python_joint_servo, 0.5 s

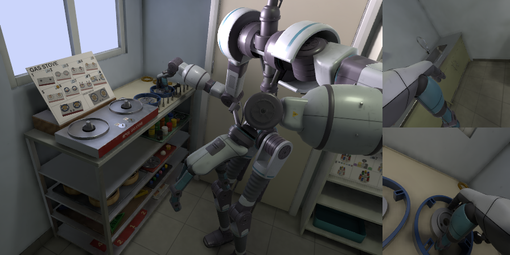R joints -12 20 65 104 17 -74 20, 169 -855 24, 0 0 -100, 30 -95 0, 63, tips 21 1 155, 21 114 157, 8 54 88. L joints 69 92 -64 131 61 -58 48, 520 422 292, 0 0 -100, -100 0 0, 119, tips 22 14 152, 30 -130 154, 6 -130 154. Torso joints 552. Base. Camera 776 829 755, -40 -77 -50, -90 42 7
right.servo_j([-0.204, 0.342, 1.126, 1.815, 0.303, -1.290, 0.350])
right.gripper.move(0.063)
right.move_thumb(0.021, 0.001, 0.155)
right.move_index(0.021, 0.114, 0.157)
right.move_middle(0.008, 0.054, 0.088)
left.servo_j([1.209, 1.609, -1.109, 2.279, 1.068, -1.011, 0.829])
left.gripper.move(0.119)
left.move_thumb(0.022, 0.014, 0.152)
left.move_index(0.030, -0.130, 0.154)
left.move_middle(0.006, -0.130, 0.154)
torso.move(0.552)
base.move(0.000, 0.000, 0.000)

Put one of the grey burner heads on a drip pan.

right.servo_j([-0.208, 0.348, 1.134, 1.834, 0.309, -1.312, 0.352])
right.gripper.move(0.046)
right.move_thumb(0.022, 0.014, 0.156)
right.move_index(0.023, 0.099, 0.158)
right.move_middle(0.008, 0.054, 0.086)
left.servo_j([1.208, 1.611, -1.110, 2.279, 1.069, -1.009, 0.828])
